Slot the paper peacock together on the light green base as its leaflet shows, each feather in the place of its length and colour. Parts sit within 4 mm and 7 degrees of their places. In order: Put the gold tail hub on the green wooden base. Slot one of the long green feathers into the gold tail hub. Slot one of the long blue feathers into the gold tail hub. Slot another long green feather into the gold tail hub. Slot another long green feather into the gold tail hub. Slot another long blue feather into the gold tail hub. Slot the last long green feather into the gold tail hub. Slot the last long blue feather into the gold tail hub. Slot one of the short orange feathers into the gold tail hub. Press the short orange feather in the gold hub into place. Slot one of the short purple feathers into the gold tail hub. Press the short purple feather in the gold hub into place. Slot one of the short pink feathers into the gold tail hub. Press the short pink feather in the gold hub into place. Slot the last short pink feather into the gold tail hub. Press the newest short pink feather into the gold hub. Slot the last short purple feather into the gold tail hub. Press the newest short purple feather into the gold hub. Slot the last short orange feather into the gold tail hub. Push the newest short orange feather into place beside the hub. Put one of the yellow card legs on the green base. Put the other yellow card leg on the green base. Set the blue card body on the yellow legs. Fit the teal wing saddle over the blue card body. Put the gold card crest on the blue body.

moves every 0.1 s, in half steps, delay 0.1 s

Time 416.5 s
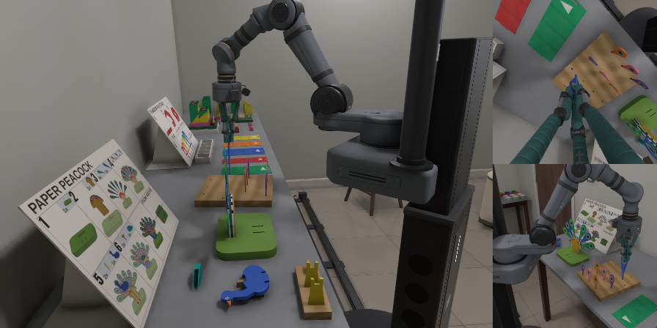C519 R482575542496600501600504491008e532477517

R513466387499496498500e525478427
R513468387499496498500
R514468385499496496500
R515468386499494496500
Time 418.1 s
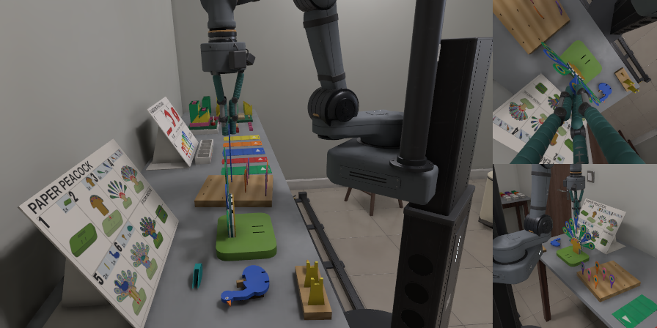C519 R486546449500600501600500505008e541470470

R496526501
R499516503
R500510500
R499508503
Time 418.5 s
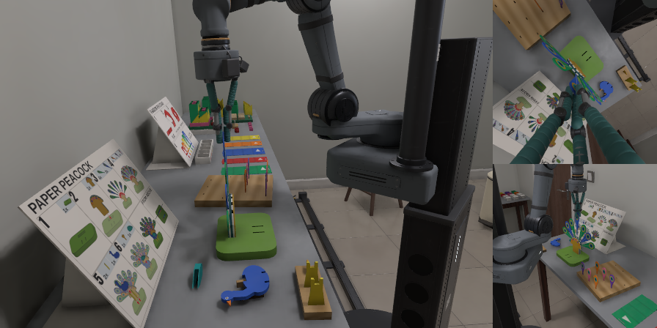C519 R484551448500600500600500506008e539471469

R501504502
hold
hold
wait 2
R501502502
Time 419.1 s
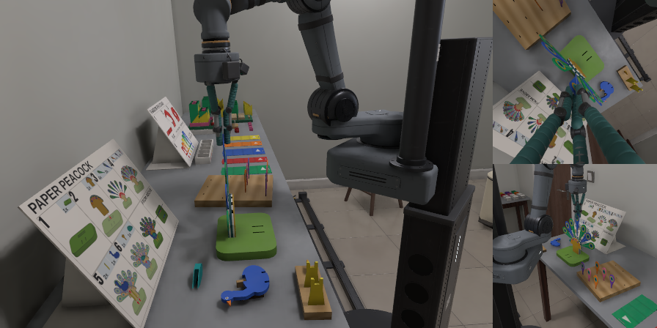C519 R484552448500600500600500506008e539471469

R501506502
R501508504
R501508504
R501506502
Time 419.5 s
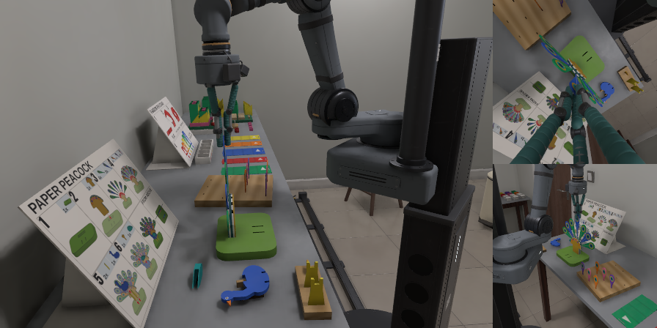C519 R484553449500600500600500506008e539471469

R500506500
R502506499
hold
R500504500
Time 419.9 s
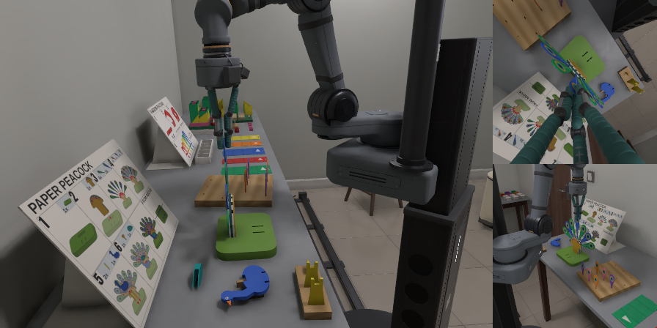C519 R485555449500600500600500506008e539471470

R498506501
R500506500
R501504502
hold
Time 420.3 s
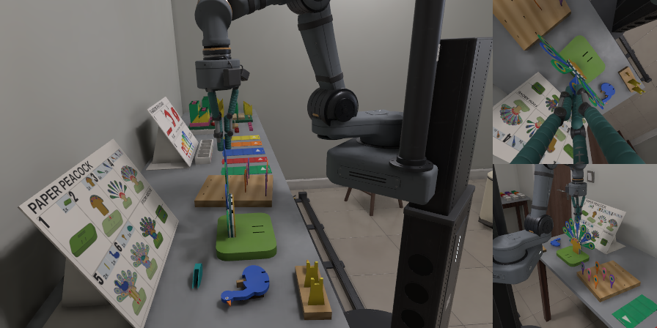C519 R484556449500600500600500506008e539471469

hold
hold
R499512498
R499524498500502500500
R500528500e495502489
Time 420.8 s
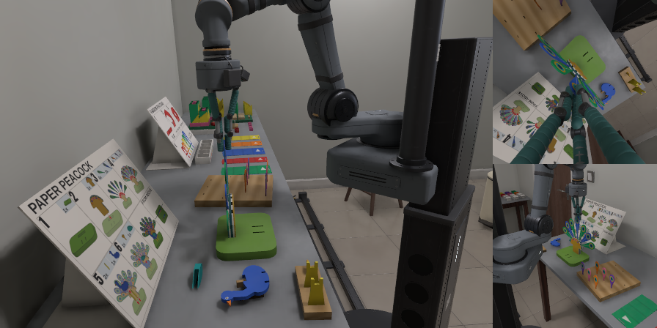C519 R484557449500600500600500506008e538471469

R498524501500502500500
R500514500
R500504500
hold
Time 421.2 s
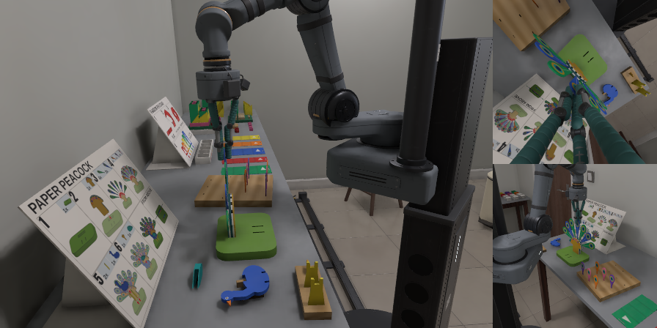C519 R484562449500600500600500505008e538471468

hold
hold
R500500500500500500508
hold
hold
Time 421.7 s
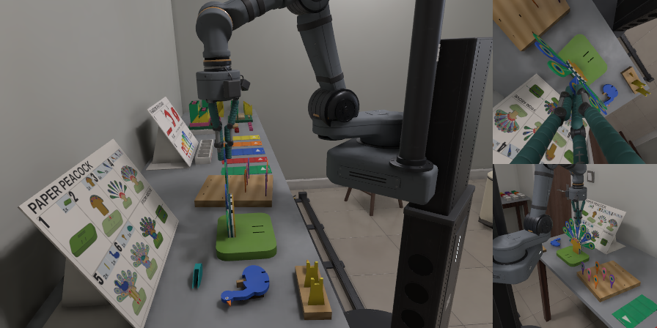C519 R484562449500600500600500505008e538471468

hold
hold
hold
hold
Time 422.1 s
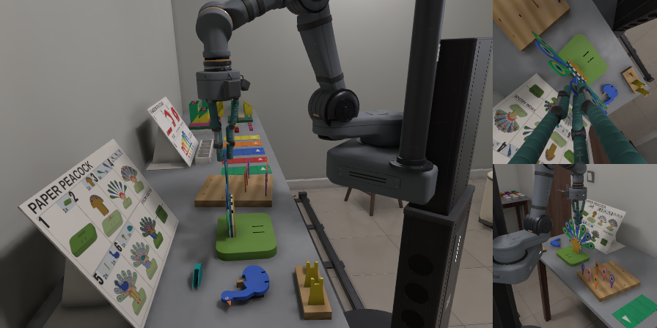C519 R484562449500600500600500505016e538471468

hold
hold
hold
hold
hold
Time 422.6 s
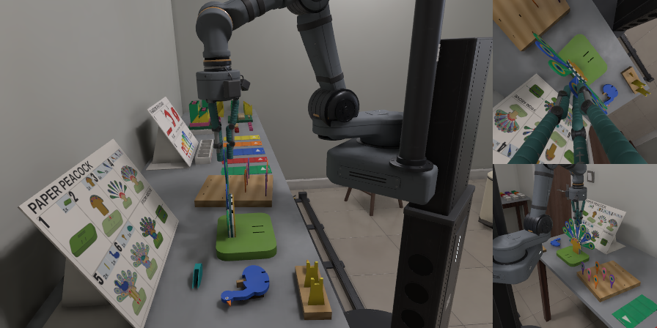C519 R484562449500600500600500505016e538471468

R500476500
R501450504500500500506
R503436522500502500500
R507438544500502500509
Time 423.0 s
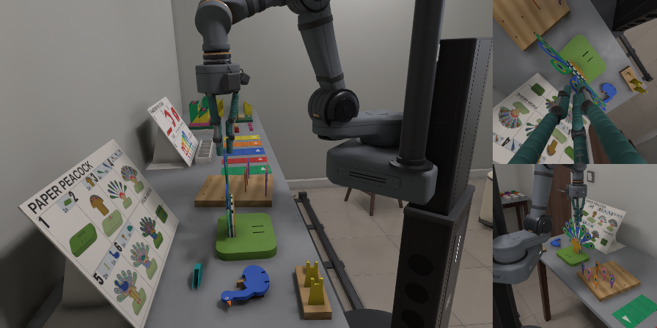C519 R484556449500600500600500505017e539471469

R512472578499504498500
R518512603501506497500
R518546612502508499500
R517560608500508500500
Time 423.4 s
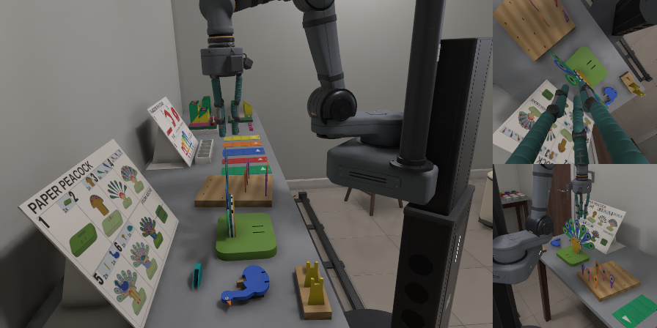C519 R487552467500600500600500501026e545469480

R519566601500506500500
R518568599502506499500
R517572600502506499500
R515572596500506500500
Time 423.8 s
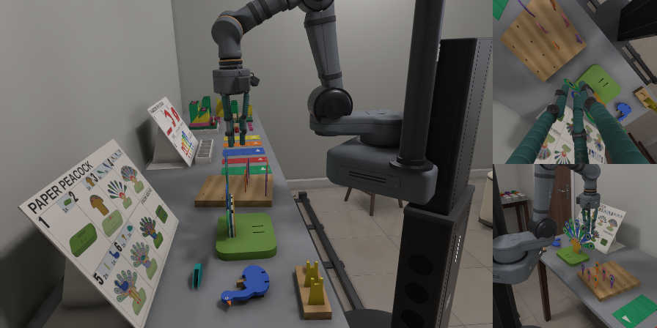C519 R491567490500600500600500496026e544469489

R515570588501506502500
R514568577503506501500
R510558560
R507544542
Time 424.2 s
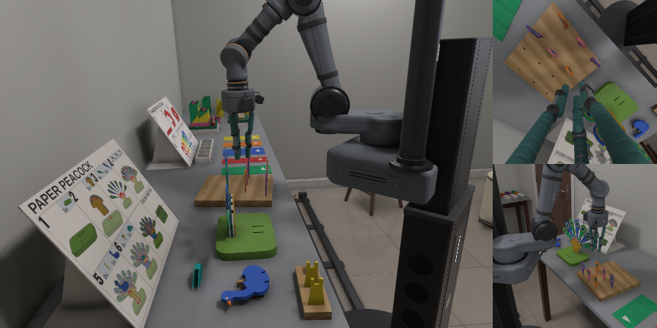C519 R494580506500600500600500492026e540471497

R503526524501502502500
R501510510
R501502502
hold
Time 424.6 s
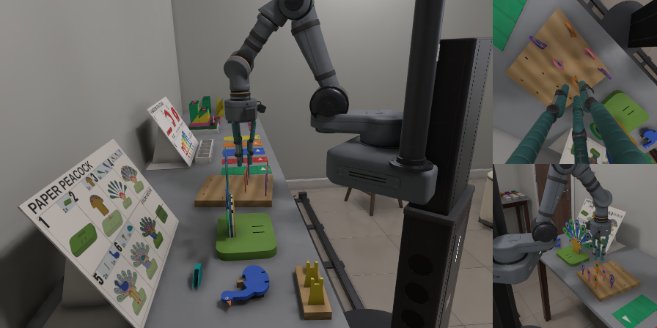C519 R495587513500600500600500491026e536472501

R500500500
hold
hold
R501518497501500502497
R501534496502500506500
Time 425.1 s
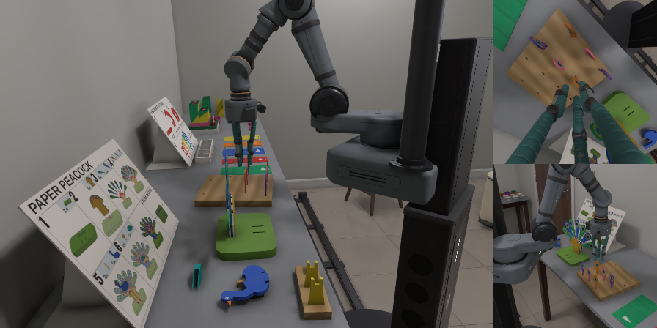C519 R495587513500600500600500491026e536472501

R501536496
R499530498
R500518500
hold
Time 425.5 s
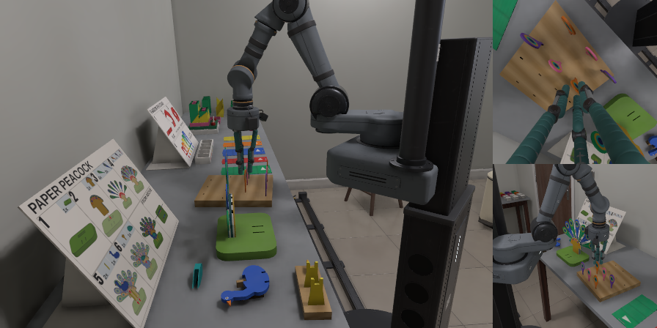C519 R495594512497600501600503491023e532474502

hold
R500498500500500500495
R500500500
hold
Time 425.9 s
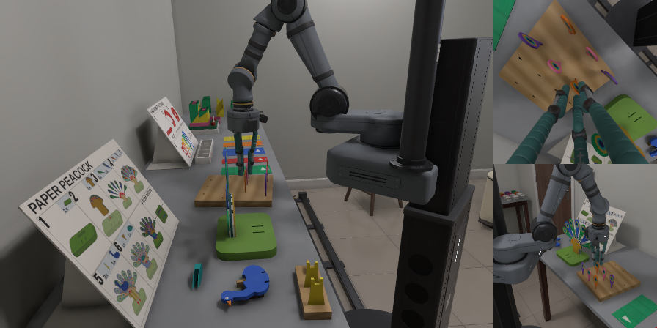C519 R495595512497600501600503490023e532474502

hold
R500500500500500500489
hold
hold
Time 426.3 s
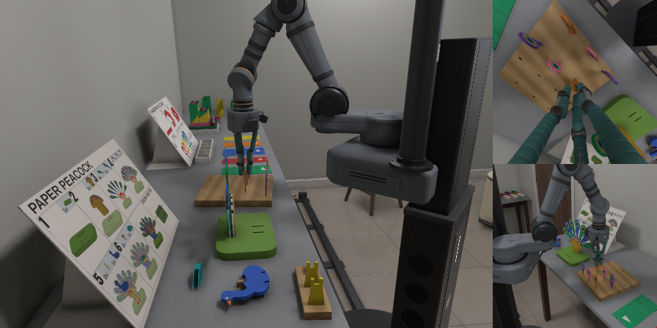C519 R495595512497600501600503490014e532474502

hold
hold
R500500500500500500497
hold
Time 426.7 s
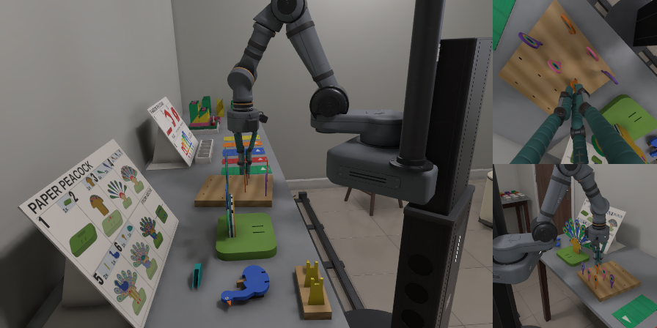C519 R495595512497600501600503490008e532474502

hold
R500474500
R500452494503504501500
R501456468508526504500e538482446
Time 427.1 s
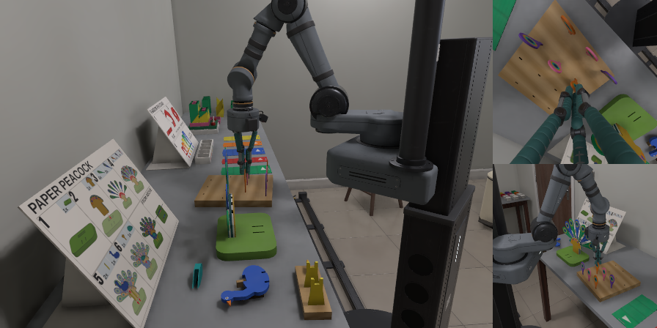C519 R495593512497600501600503491008e533473502

R502472441512548505500
R501482422517560507500
R502486420520564510500
R504484419519566513500
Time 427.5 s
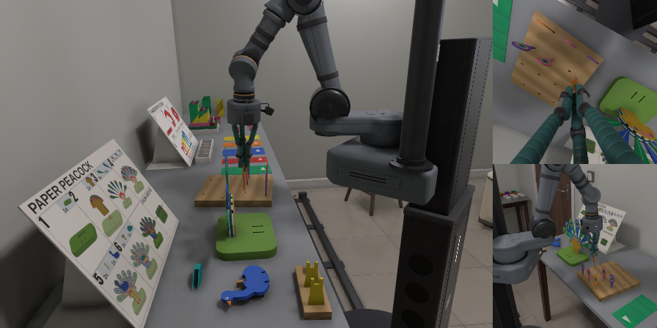C519 R495586501494599510592509462008e540470487

R502482418516566516500
R500480420514566519500
R502478420515566522500
R502478420516564524500
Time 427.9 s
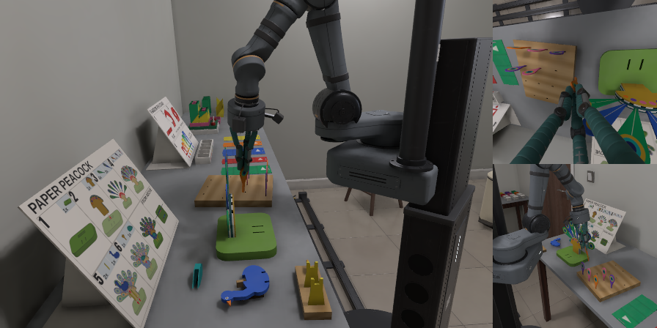C519 R496582484492596526562525426008e544470468

R502478420515562527500
R500478418513562529500
R500478420514560531500
R502478420513558534500
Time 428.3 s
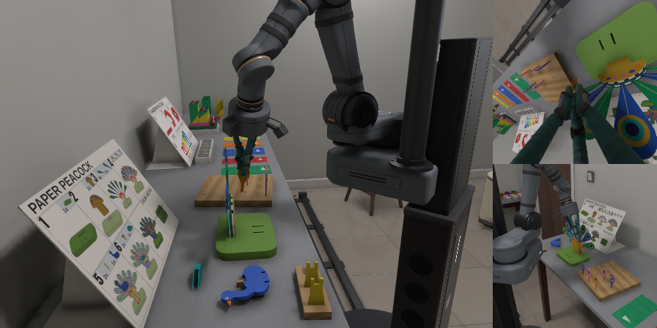C519 R496577466489590541515543411007e546471451

R502478420512556538500
R502478420513556540500
R502478420513554540500
R500478420511552543500
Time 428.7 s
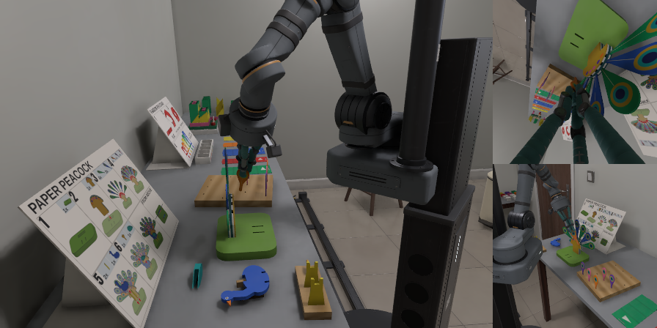C519 R497571448486582556464548420007e545475434

R500480420510550545500
R502488420511548547500
R502496420511546549500e482554422
R500510420510544551500e479566421
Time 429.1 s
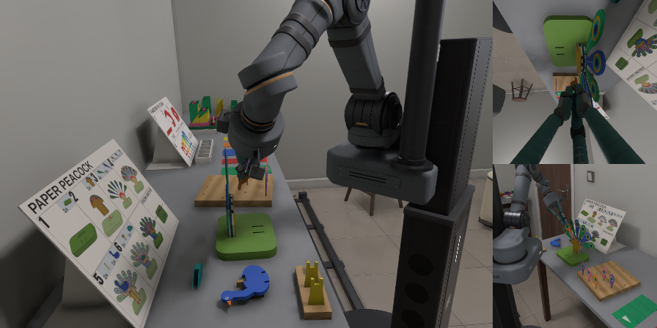C519 R497567428484570569420531449007e543486412

R498526425510542551500e479580421
R497540436509536548500
R492546454506530540500
R488542487504518526500
